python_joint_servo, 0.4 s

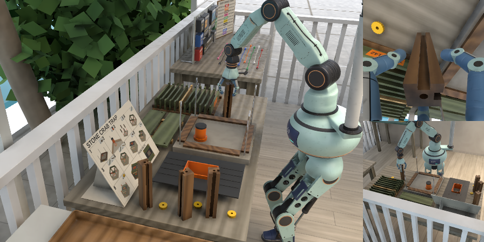R joints 49 38 101 9 37 -120, 321 -388 160, 0 0 -100, 44 90 0, 63, tips 0 -40 147, 34 19 146, -34 19 147. Torso joints 287. Base. Camera 692 1460 951, -5 -88 -47, -100 4 3
arm.servo_j([0.852, 0.658, 1.757, 0.159, 0.653, -2.088])
arm.gripper.move(0.063)
arm.move_thumb(0.000, -0.040, 0.147)
arm.move_index(0.034, 0.019, 0.146)
arm.move_middle(-0.034, 0.019, 0.147)
torso.move(0.287)
base.move(0.000, 0.000, 0.000)

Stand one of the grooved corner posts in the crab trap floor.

arm.gripper.move(0.027)
arm.move_thumb(0.000, -0.024, 0.146)
arm.move_index(0.021, 0.012, 0.147)
arm.move_middle(-0.016, 0.010, 0.147)
